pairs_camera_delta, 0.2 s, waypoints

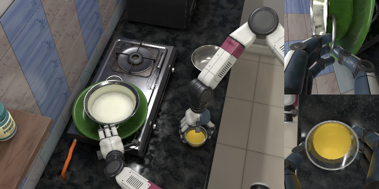R 217 165 1467, 4 77 64, -100 1 5, 81, tips 0 -49 145, 23 44 146, 0 49 147, -23 44 146. L -127 139 1336, -24 -47 85, 15 85 51, 2, tips 0 10 144, 23 -7 147, 0 -10 147, -23 0 143. Camera 1309, -4 -61 -79

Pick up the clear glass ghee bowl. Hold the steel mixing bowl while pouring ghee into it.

R: position x=+0 y=+0 z=+0 grip=-15 thumb thumb_x=+0 thumb_y=+17 thumb_z=-1 index index_x=+0 index_y=-11 index_z=-1 middle middle_x=+0 middle_y=-11 middle_z=+0 ring ring_x=+0 ring_y=-11 ring_z=-1 | L: position x=+0 y=+0 z=+0 rotation rx=+0.0 ry=+0.0 rz=+0.1 grip=-2 thumb thumb_x=+0 thumb_y=-13 thumb_z=-6 index index_x=+0 index_y=+8 index_z=-4 middle middle_x=+0 middle_y=+11 middle_z=-4 ring ring_x=+0 ring_y=+0 ring_z=+0
